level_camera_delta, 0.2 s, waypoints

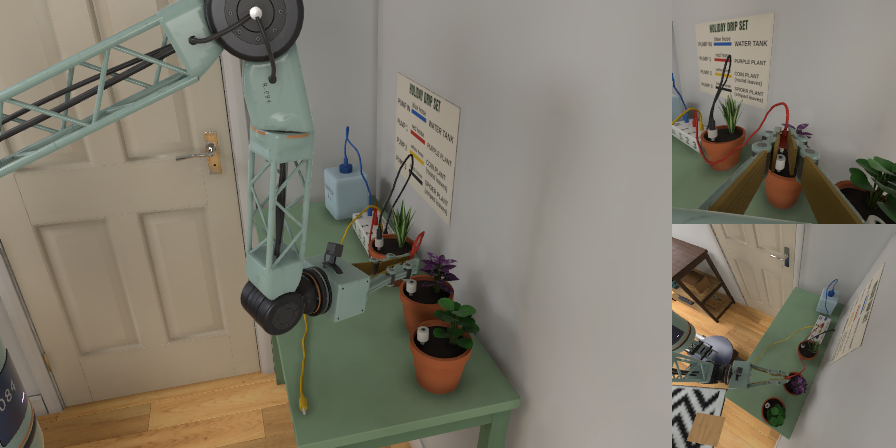R 134 590 916, 77 18 62, 62 1 -78, 13. Camera 776, -1 47 88, 100 3 0

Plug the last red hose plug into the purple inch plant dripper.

R505505504500502499487
